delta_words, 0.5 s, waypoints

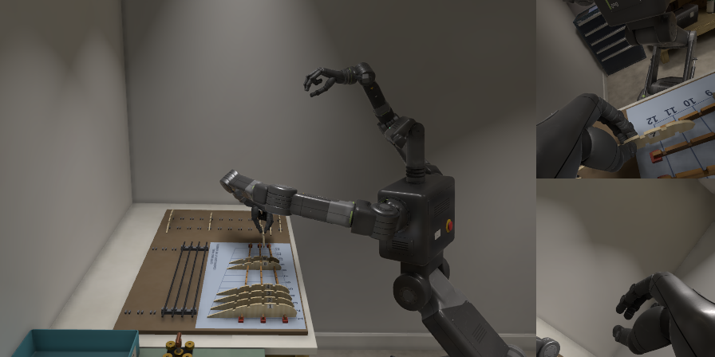R 167 222 1786, -70 71 -12, -70 -71 -12, 14, tips 15 32 125, 23 62 125, 7 61 125, -10 40 66, -22 40 59. L 7 743 1668, 10 97 -21, -99 7 -16, 0, tips 15 -39 124, 24 -52 125, 7 -53 125, -9 -40 59, -21 -40 53. Base. Camera 820, 1 31 95, 100 -4 0

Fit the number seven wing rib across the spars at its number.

R right 0 open 1t500500499i500500500m500501500r500500499l500500500 L up 17 tipaway 0t502483494i497509496m499508496r499498498l500499498 B500500500
